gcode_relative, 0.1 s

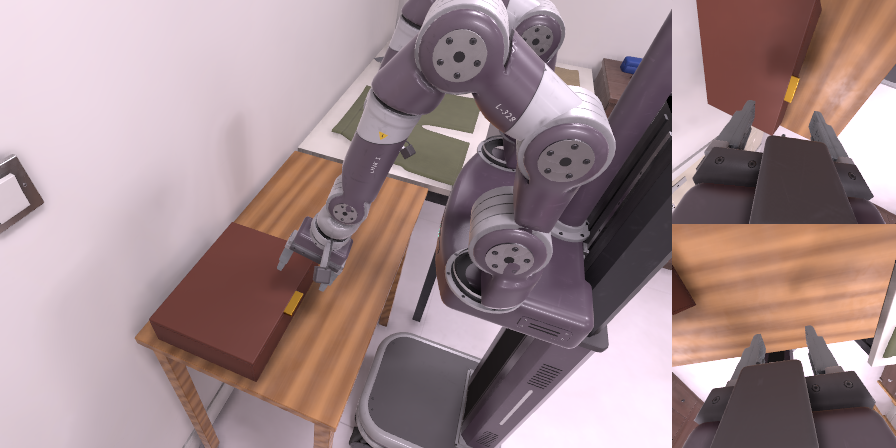R 355 -141 154, 1 0 -100, 0 -100 0, 59. L 370 219 191, 34 3 -94, -94 -9 -34, 79. Base. Camera 160 667 813, 23 -67 -70, -93 -37 5

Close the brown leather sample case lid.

M2
